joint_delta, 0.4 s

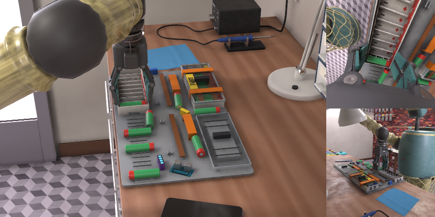R joints 121 12 72 105 -62 -73 -10, 600 162 48, 0 0 -100, 100 6 0, 70. Torso joints 494. Camera 619 -1033 713, 4 86 -51, 100 -6 -2

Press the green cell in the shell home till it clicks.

R500502507498500492500460
